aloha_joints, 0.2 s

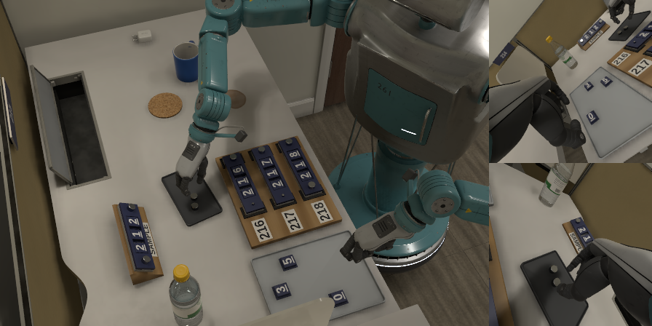R joints 107 49 -101 92 61 -53 53, 663 -263 57, 0 0 -100, 100 5 0, 17, tips 15 24 124, 15 70 125, 7 44 74. L joints 95 49 -67 105 72 -72 24, 600 188 159, 0 0 -100, -87 49 0, 22, tips 16 -21 107, 16 -73 108, 7 -44 74. Torso joints 154. Base. Camera 1214 386 1228, -46 -40 -79, -66 75 0
[1.657, 0.860, -1.165, 1.831, 1.248, -1.255, 0.424, 0.23, 0.016, -0.021, 0.107, 0.016, -0.073, 0.108, 0.007, -0.044, 0.074, 1.859, 0.851, -1.767, 1.601, 1.061, -0.922, 0.917, 0.18, 0.015, 0.024, 0.124, 0.015, 0.070, 0.125, 0.007, 0.044, 0.074, 0.154, 0.000, 0.000, 0.000]

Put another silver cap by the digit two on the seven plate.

[1.656, 0.860, -1.166, 1.831, 1.247, -1.254, 0.423, 0.23, 0.016, -0.021, 0.107, 0.016, -0.072, 0.108, 0.007, -0.044, 0.073, 1.826, 0.824, -1.773, 1.572, 1.008, -0.923, 0.995, 0.19, 0.015, 0.025, 0.124, 0.015, 0.070, 0.125, 0.007, 0.044, 0.073, 0.154, 0.000, 0.000, 0.000]
